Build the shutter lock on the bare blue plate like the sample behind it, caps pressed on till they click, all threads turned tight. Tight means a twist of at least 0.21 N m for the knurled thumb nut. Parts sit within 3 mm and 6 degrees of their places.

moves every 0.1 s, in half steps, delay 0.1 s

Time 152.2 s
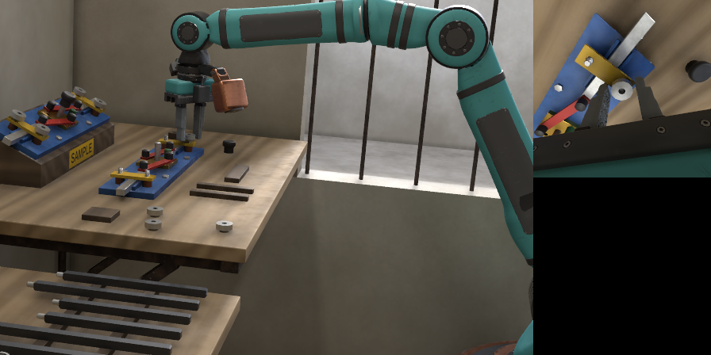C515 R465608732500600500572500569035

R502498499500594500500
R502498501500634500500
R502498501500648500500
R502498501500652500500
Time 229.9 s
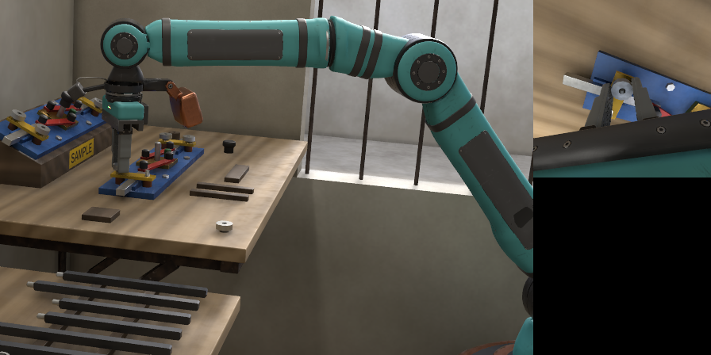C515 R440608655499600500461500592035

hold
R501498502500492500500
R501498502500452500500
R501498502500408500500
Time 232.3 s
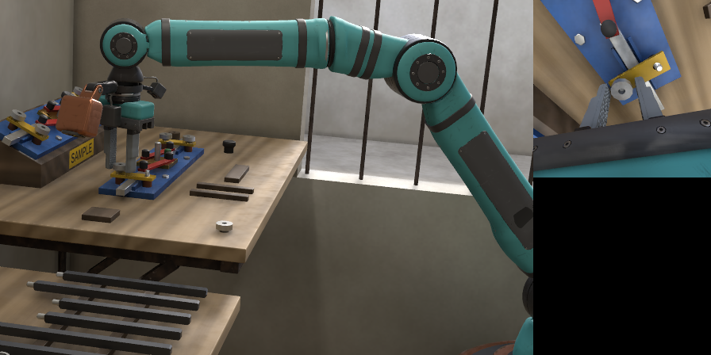C515 R439609655500600500596500472035

R504496501500350500500
R502498501500348500500
R502496501500348500500
R502498501501356498500
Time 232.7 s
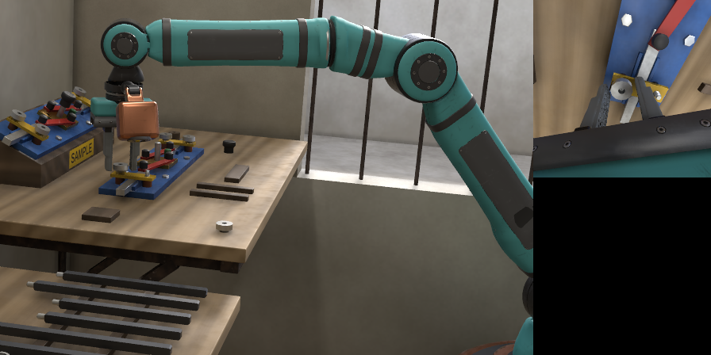C515 R440609655499600500585501553035

R502496501501396498500
R501496502500440500500
R501496502500478500500
hold
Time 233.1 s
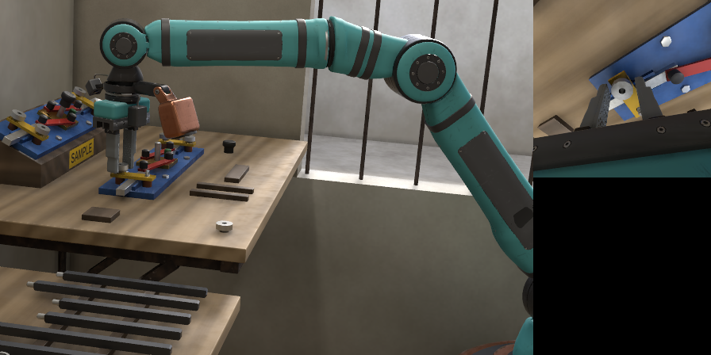C515 R439609655500600500544500590035

hold
hold
R504496501500548500465
R504496501500594500500
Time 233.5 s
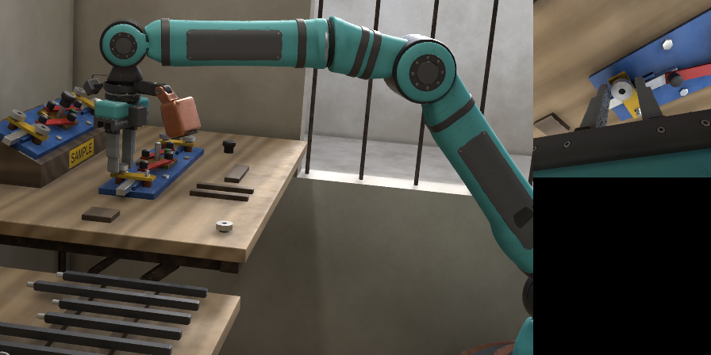C515 R439609655500600500546500589032

R504496501500634500500
R504496501500648500500
R504496501500652500500
R504496501500652500500
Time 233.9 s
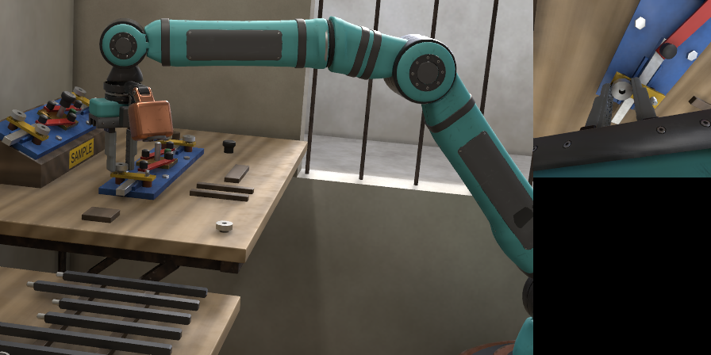C515 R439609655500600500594500533026

R504496501500652500500
R504496501500652500500
R502496501500652500500
R502496501499652502500
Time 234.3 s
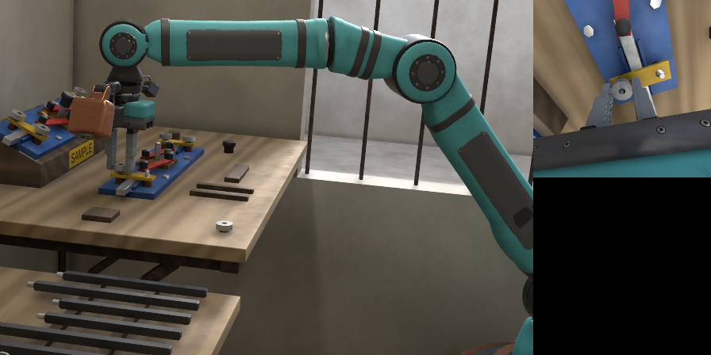C515 R439609655500600500588500452026

R502496501499652502500
R502496501499652502500
R502496501500652500500
R502496501500652500500
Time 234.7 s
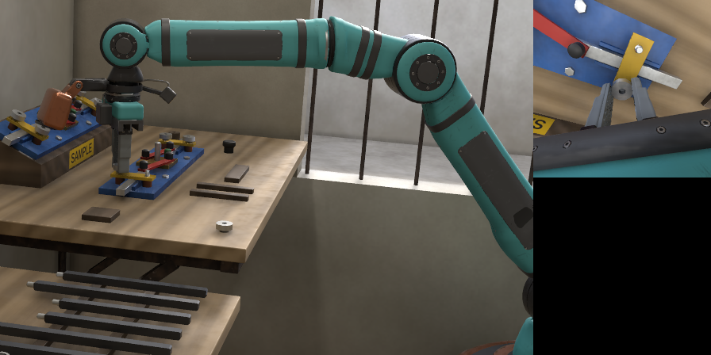C515 R440609655500600500523500403026

R502496501500652500500
R502496501500652500500
R502496501500652500500
R502496501500650500500
